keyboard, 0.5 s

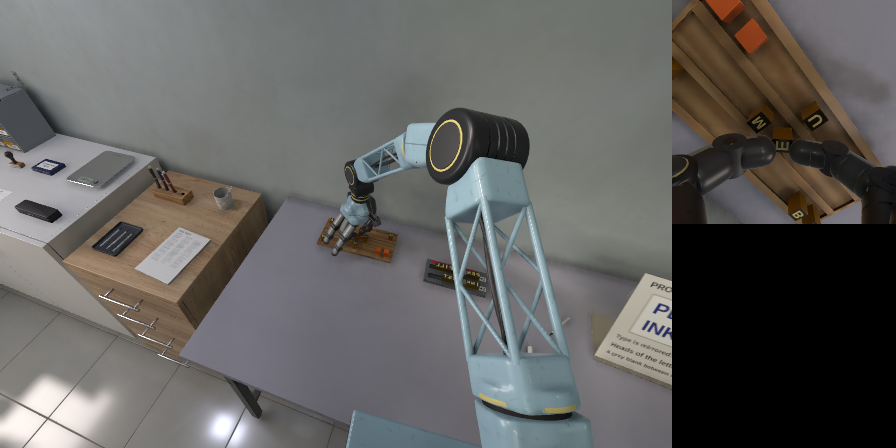R 77 859 765, 0 100 0, -86 0 -51, 11, tips 0 -19 158, 30 110 169, 0 15 159, -30 110 169. Camera 1644, 0 72 69, 100 0 0

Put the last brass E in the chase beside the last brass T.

> d45 r47 s29 e25 j2 x11 index 0 -10 5 ring 0 -5 3
